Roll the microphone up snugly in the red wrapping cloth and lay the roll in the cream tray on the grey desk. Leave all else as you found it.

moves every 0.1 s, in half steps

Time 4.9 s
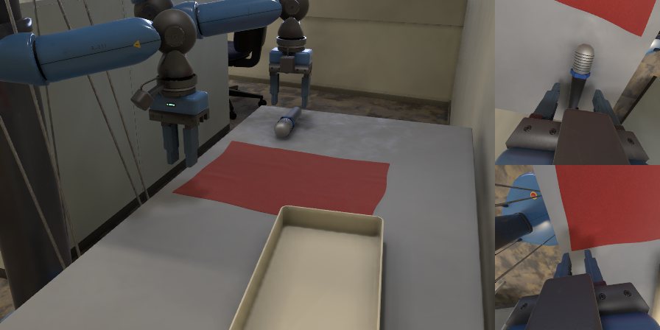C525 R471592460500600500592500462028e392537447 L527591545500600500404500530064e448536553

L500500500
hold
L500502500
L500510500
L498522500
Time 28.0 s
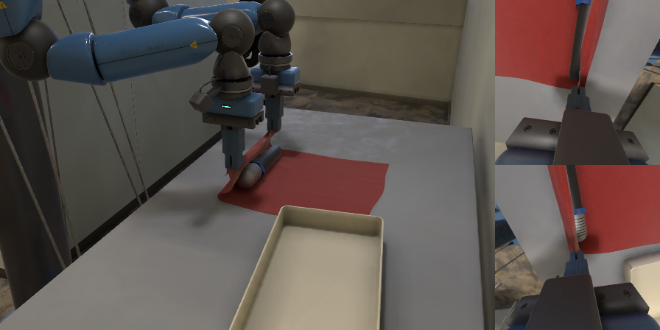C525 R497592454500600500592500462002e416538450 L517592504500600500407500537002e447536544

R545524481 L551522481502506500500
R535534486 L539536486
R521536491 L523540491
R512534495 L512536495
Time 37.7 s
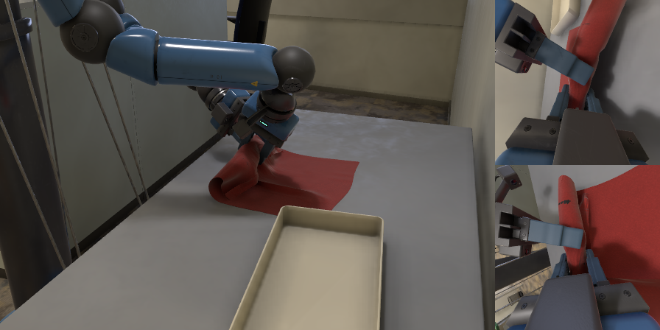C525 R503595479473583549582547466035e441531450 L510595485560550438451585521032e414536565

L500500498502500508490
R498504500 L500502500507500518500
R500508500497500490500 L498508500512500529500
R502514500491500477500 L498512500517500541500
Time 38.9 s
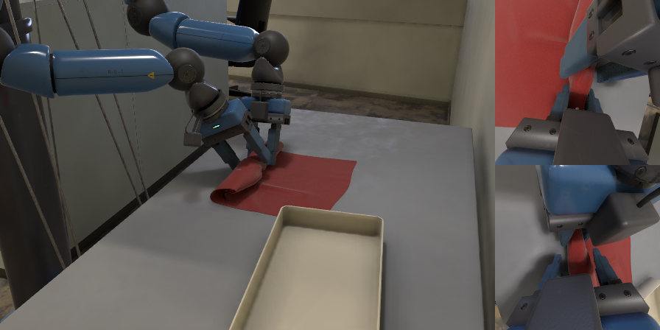C525 R504599477557581512580449467058e395538446 L508604486487594469408500538032e447536544

R500484500479500447500 L496484502516500539500
R506488502483500455500 L496482502514500533500
R514492501486500461500 L498478502512500529500
R518494501486500465500 L498478502510500527500
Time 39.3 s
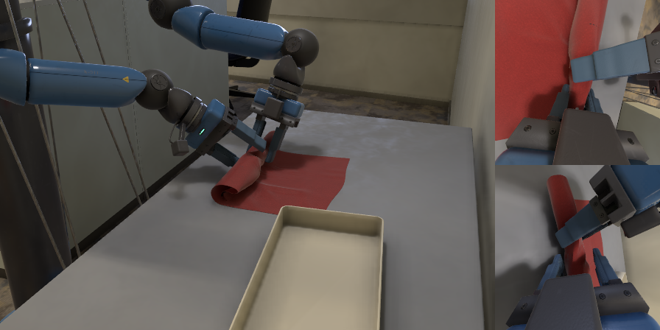C525 R505597477581558503557421476058e390537441 L507600486463590479411472537032e461531537

R514490501486500467500 L498478500510500525500
R508486500486500469500 L496480500509500523500
R502486500488500473460 L498482500507500520500
R500490500495500484460
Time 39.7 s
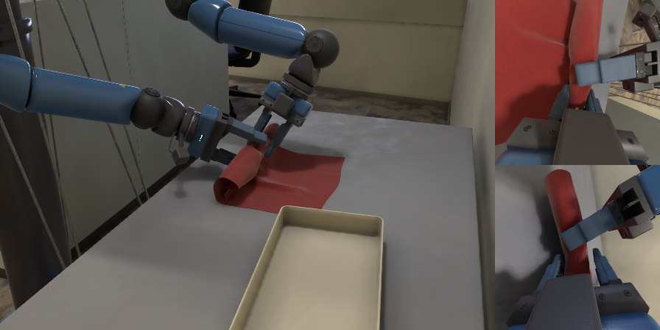C525 R507595478592538498537409485058e392537441 L507596486447584485418454534033e470526532

R500496500500500496460
R500498500500500500460
R500498500500500500460
hold
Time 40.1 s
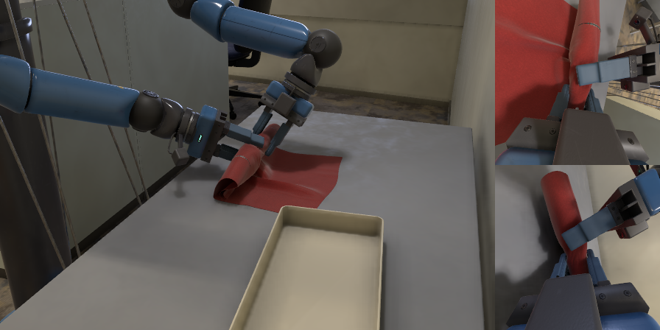C525 R507594478593536498536408485036e392537441 L507596486447583485418454534033e471525532

hold
hold
R500504498503500510500 L498500502500502500526
R498506500507500522500 L498504502
R498508500512500529500 L500506500498500494500
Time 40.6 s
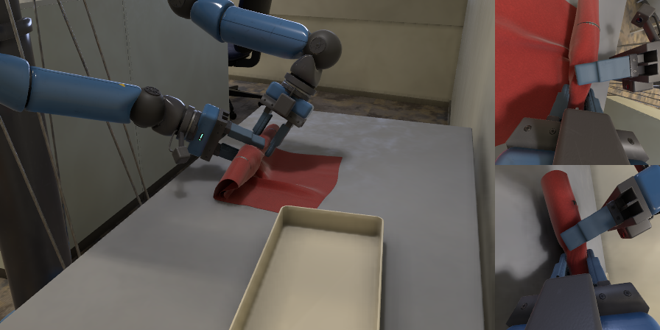C525 R507595478590543499543411482036e391537441 L507597486447583486418453534032e471525532

R500510498514500533500 L502506500493500486500
R498508500514500535500 L502508500491502481500
R496510502516500539500 L502510500488500473500
R496514504519500543500 L502512498484500463500
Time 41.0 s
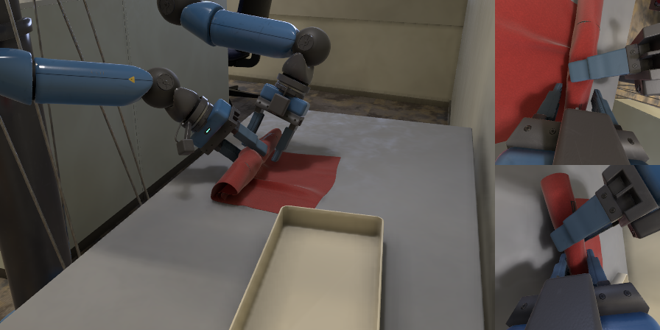C525 R507598477575566505565429473036e392537443 L507598486459589480413468537059e463530536

R496516506521500549500 L502516498481500453500
R494520504523500555500 L504520498477500445500
R494522504526500559500 L506516502474500437500
R492520504526500561500 L502500506472500436500
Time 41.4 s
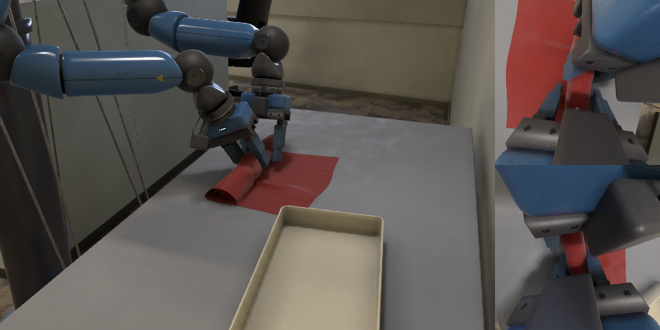C525 R506602478544588519586465463036e403538449 L508602486497593465408512539059e442537547

R492508504526500563500 L500488506472500436500
R492494504526500563500 L500482504472500436500
R492480502526500561500 L504480498472500438500
R494466502523498555500 L509482489474500441500
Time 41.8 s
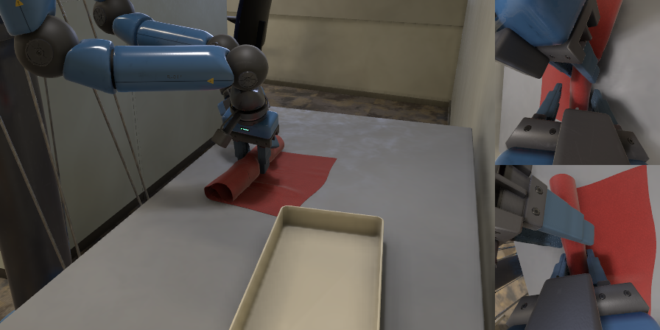C525 R504602479501593537591515461036e425536451 L508598487538575447426560531059e420538560

R496464500519498547500 L511484487479500449500
R496474500514500535500 L505486492484500461500
R496484500509500523500 L502488498488498475460
L500494500493498488460
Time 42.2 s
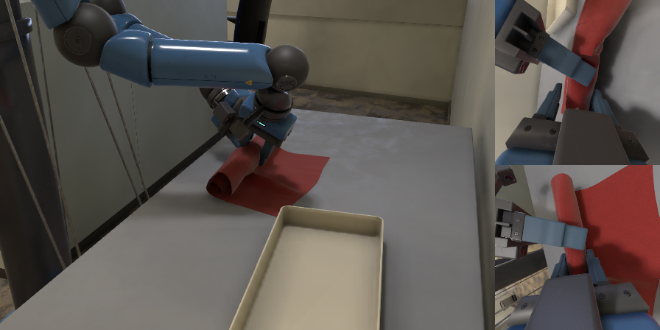C525 R504596479476584548583543466036e439532450 L510596485558554439447582522059e415536565

R500494500 L500496500498500498460
L500498500500500500460
L500500500500500500460
L500500498500500500490
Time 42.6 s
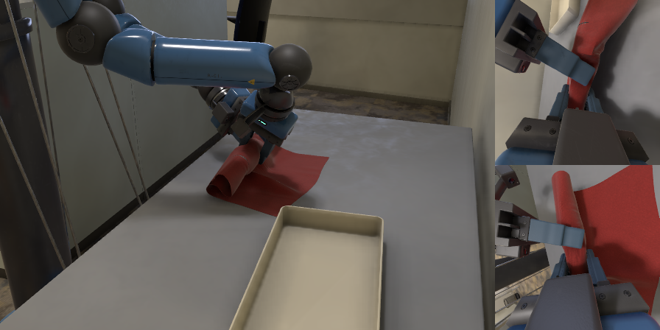C525 R504595479475584548583544466036e440532450 L510595485559552438449583521033e415536565

R500502500500500500522 L500500498502500504490
R498500500 L498500500505500512490
R500500502498500494500 L498500500509500523500
R500502500493500484500 L498500500514500537500
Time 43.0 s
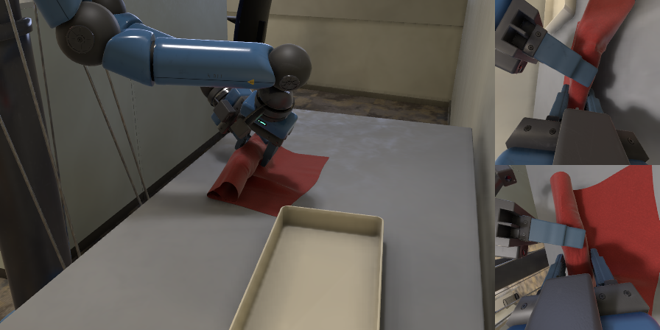C525 R504596479476585547584542465057e439532450 L510596485553560441441577525033e416537564

R502502500486500469500 L498500500519500545500
R504502498479500453500 L496500502521500549500
R504502498476500441500 L494500502521500553500
R504500498474500433500 L494500502521500555500
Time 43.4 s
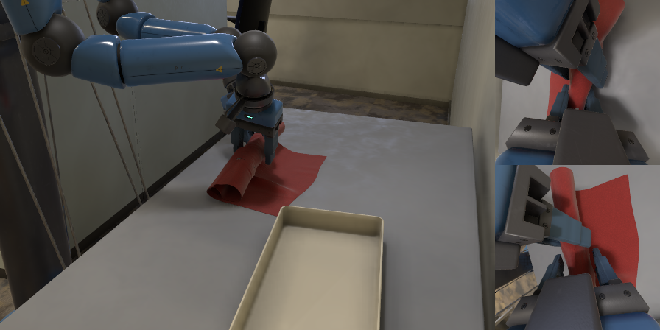C525 R505596479506594534592508462058e422537451 L509596485527583452418546534033e426538556

R506498498472500432500 L494500502523500555500
R508498496470500430500 L494500502523500555500
R508498496472502432500 L494500502521500553500
R506496498474500435500 L494498502519500549500
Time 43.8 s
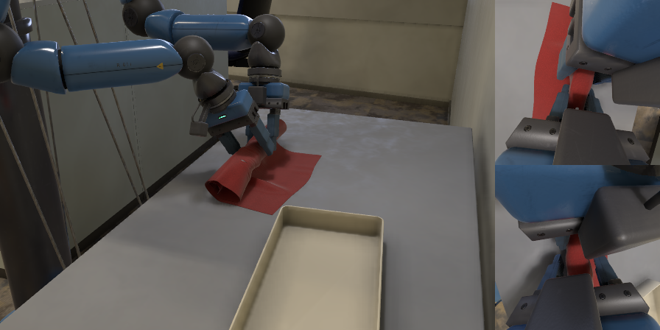C525 R506596478553584514582454466058e398538447 L508597486491594467408504538033e445536545

R506496498476500441500 L494498500519502545500
R504498500481500451500 L496496500514502537500
R502498500484500461500 L498496502512500529500
R502496500484500465500 L498498502510500525500
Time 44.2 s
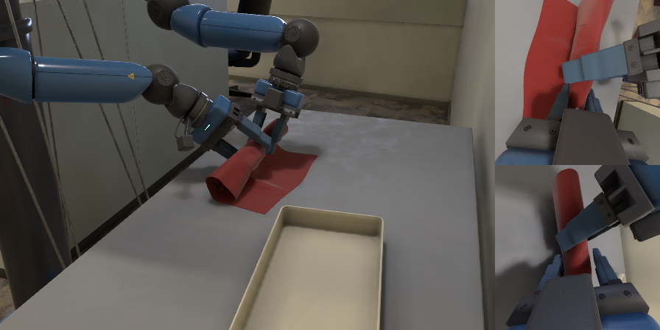C525 R507595477580559503558422476058e391537442 L507596486464591479411473537033e460531537

R500496500486500467500 L498496500510500525500
R500496498488500469500 L496496502509500523500
R500496500491500477460 L498496502507500516500
R502498502495500488460
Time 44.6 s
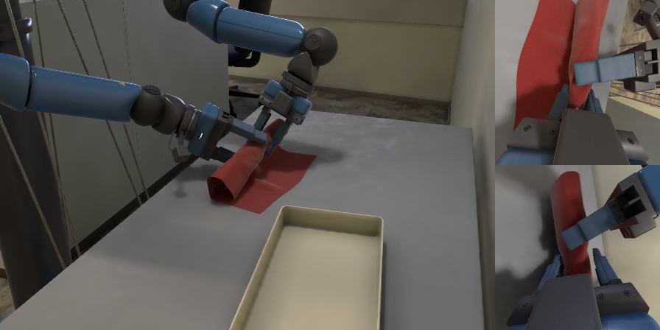C525 R507595478591541499540410484058e391537441 L507596486449585485417457535033e469526533

R502498500500500496460 L500498500500500502500
R500498498500500500460
R498498500500500500490
R498500500500500500490
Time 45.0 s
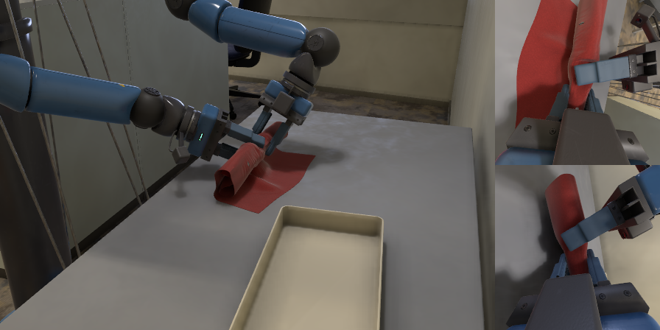C525 R507594478592539499538409484036e392537441 L507596486448584485417456535033e469526533

R500500498500500500490
R500498498500500500490
hold
hold
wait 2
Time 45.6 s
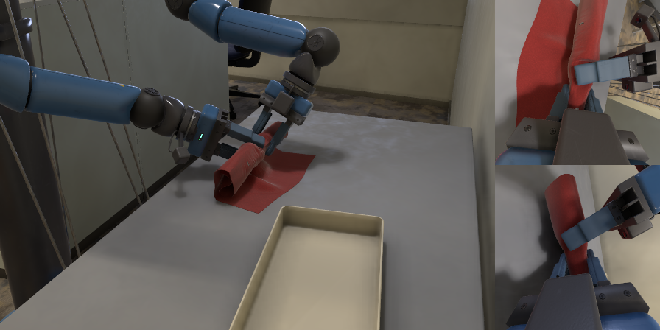C525 R507594478592539499538409483036e392537441 L507596486448584485417456535033e469526533

hold
R498502500503500510500 L500500500500500500525
R498502498507500522500 L500500500500500498500
R498502498512500529500 L500500500498500492500
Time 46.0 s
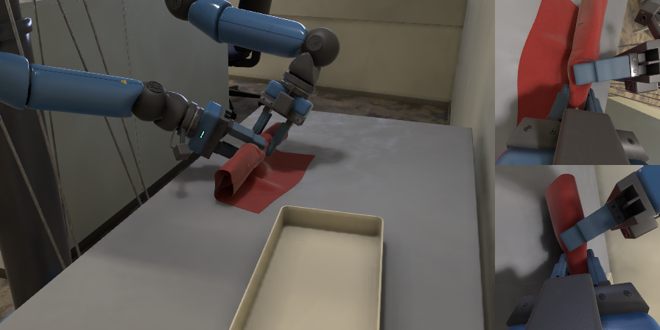C525 R507595477587549500548414480036e391537441 L507596486449585484417457535033e469526533

R498502500514500533500 L500500500493500486500
R498500502514500535500 L500500500491500483500
R498500504516500539500 L502502500488500471500
R496502504519500545500 L502502500484500461500
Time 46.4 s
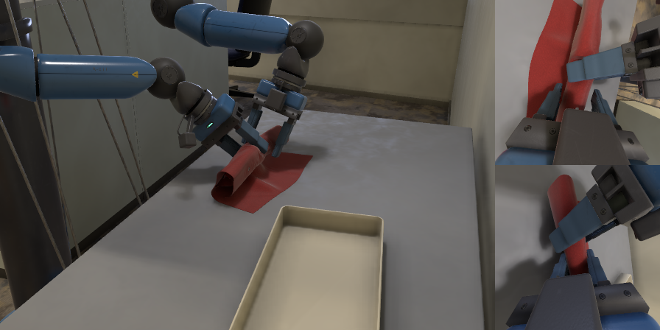C525 R507596477570571507570434471036e392537444 L507596486466591477410476537058e461531537

R494502504521500551500 L502502500479500451500
R492500504524500557500 L506500498476500443500
R494498504526500559500 L506500498474500439500
R494500504526500559500 L506498496472500438500
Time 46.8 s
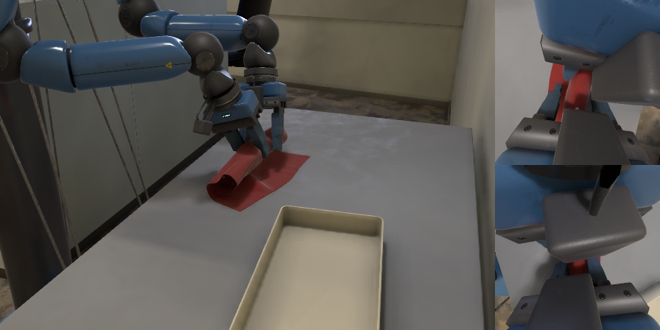C525 R505596478535591522589475462036e404538449 L509596486506592460410522538058e440537548

R494500504526500561500 L506498496472500436500
R494500502526500561500 L506498498474500435500
R494498502524500557500 L504496498474500439500
R494498500521500553500 L504496498474500443500
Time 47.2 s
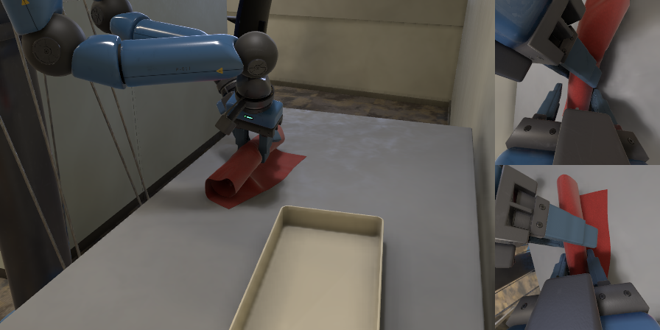C525 R504596479494592540590522462036e425536451 L510595485544570444431567529058e420538560

R496496500517500545500 L502498498479500453500
R498496500512500533500 L502500500486500467460
R498496500507500520500 L502500502491500481460
L500500500495500490460
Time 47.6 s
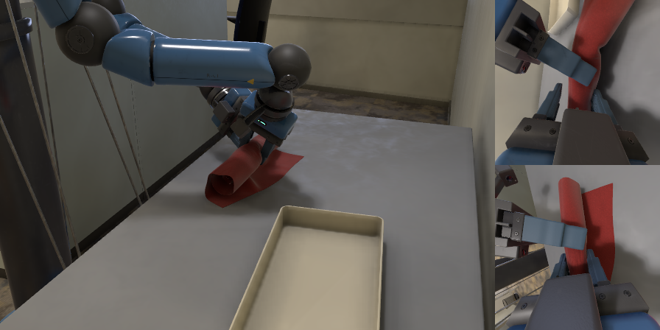C525 R504596479475585547583544465036e439532450 L510595485558553438448582522058e415536565

hold
hold
L498500500500500502460
L500500500500500502490
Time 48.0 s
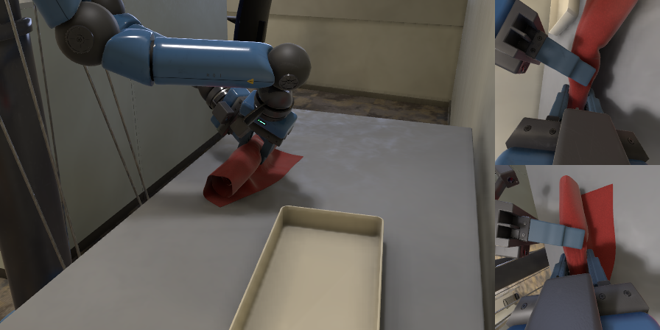C525 R503595479475585547583543465036e439532450 L510595485558553438448583522033e415536565

L502500500500500500490
R500500500500500500522 L500498500500500500490
L500498500502500506500
R500500500 L498500500507500514500
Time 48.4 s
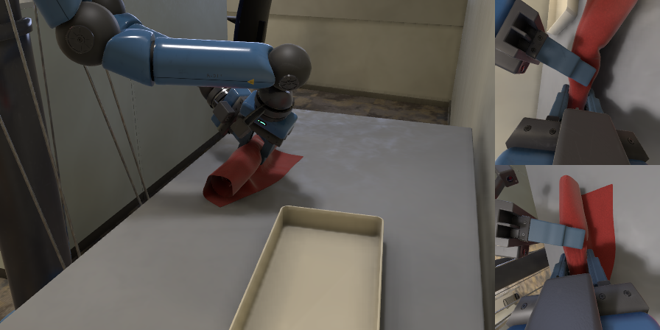C525 R504596479475585547583544465036e439532450 L510595485556556439446581523033e415536565

R500500500498500492500 L498500500512500525500
R502502500493500480500 L498502500516498537500
R502504500486500467500 L498502500519498545500
R504502498479500451500 L496500502521500551500
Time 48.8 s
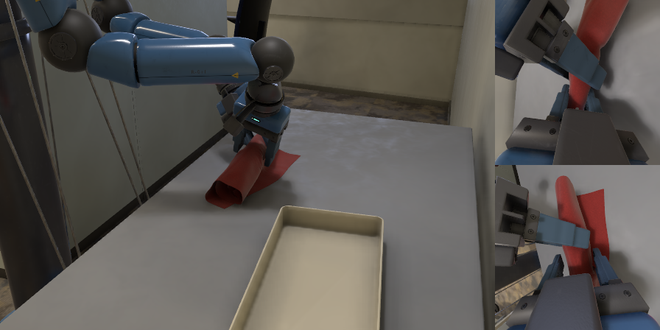C525 R504596479492591540590524463058e432534450 L510596485537577448425558532033e420538560

R504500498474500439500 L494500502521500553500
R504500498472500434500 L494500502521500553500
R506500498472500432500 L494500502521500555500
R508498496472500430500 L494498502521500555500
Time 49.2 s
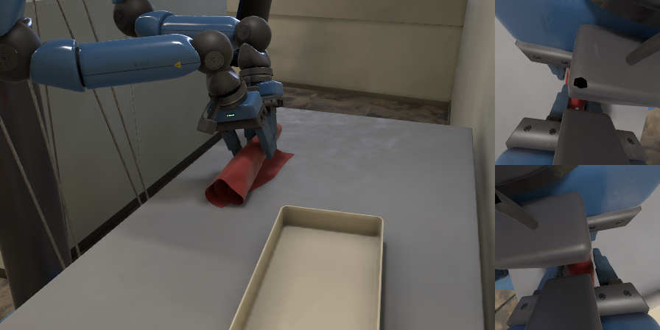C525 R505596478539590521588470463058e408538450 L509596486503592462409518538033e436538550

R508496496472502434500 L494500502521500551500
R506496496474502437500 L494500500521502547500
R504496498476500443500 L494498500519502543500
R502498500481498453500 L496496502514500535500
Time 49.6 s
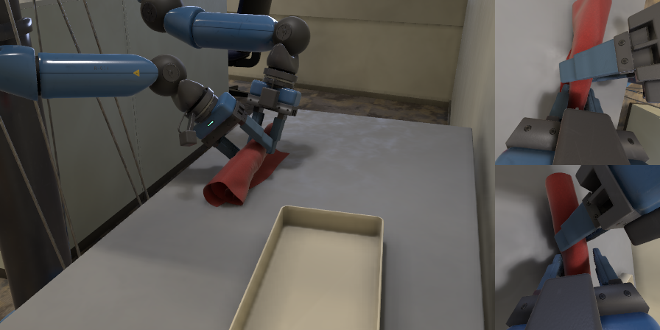C525 R507595477575567505565429473058e392537444 L507596486470592476410481538033e454534540

R502498500484498461500 L496496502512500529500
R502496500486500465500 L498496502510500527500
R502496500486500467500 L498496502510500525500
R502498500488500471460 L498496500507500522500
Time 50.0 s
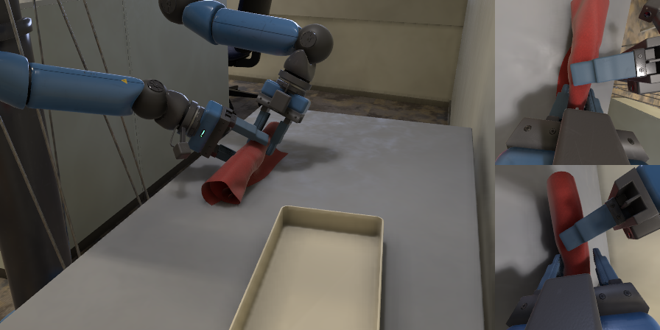C525 R507595478589545500545412482058e391537441 L507596486452586483415460536033e465528534

R502496500493500480460 L498498500505500514500
R500496500498500492460
hold
R498498500500500500460
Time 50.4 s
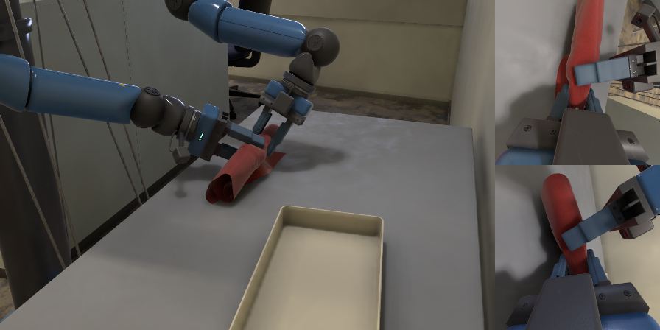C525 R507594478592540499539410483036e391537441 L507596486449585484417456535033e469526533

R500498500500500500490
R500500498500500500490
R500500498500500500490
hold
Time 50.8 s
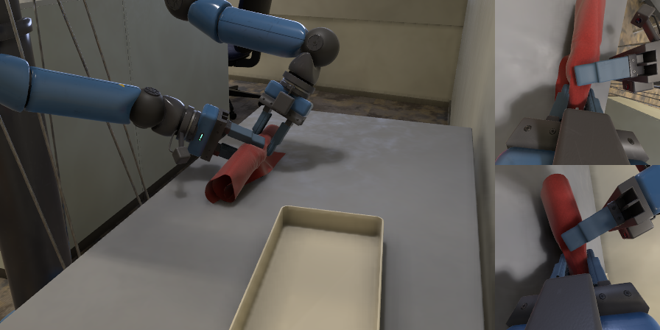C525 R507594478592540499539410483036e391537441 L507596486449584484417456535033e469526533

hold
hold
R500498500
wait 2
L500500500500500500525
R500498500500502504500 L500498500
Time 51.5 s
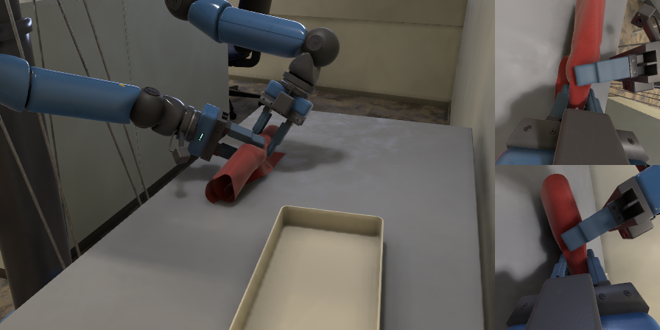C525 R507594478591540499540410483036e391537441 L507596486449584484417456535033e469526533

R500498498505502512500 L502492502498500494500
R500498498509500521500 L504486506495500488500
R498494500512500527500 L507478510493500484500
R498492502512500531500 L509468511493500478500
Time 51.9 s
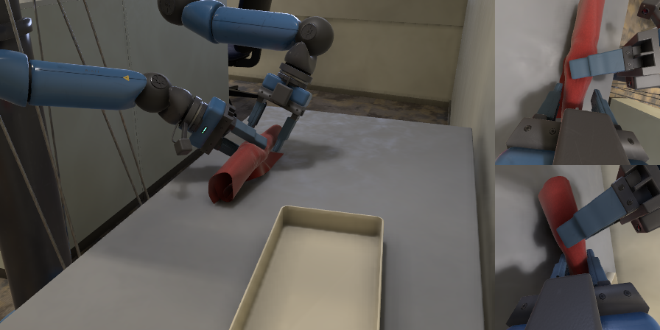C525 R507594477583556502554419477036e390537441 L508592487457588481413466536058e465529535

R498492500514500535500 L511462515490500475500
R498484494516500539500 L512456527490500467500
R499478488519498545500 L513450541490502461536
R504470472519498545500 L510450560494502460500
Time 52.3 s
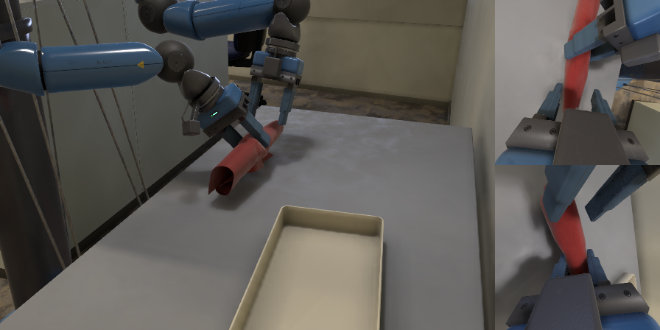C525 R507590475562578511576444468036e393537445 L511582495482595474408493538058e452535543

R509466453519498543500 L508454572496500460500
R514470431514496533500 L506460572498500464500
R520478411509496523500 L504466564500500470500
R525490392505496516500 L503476546501500478500
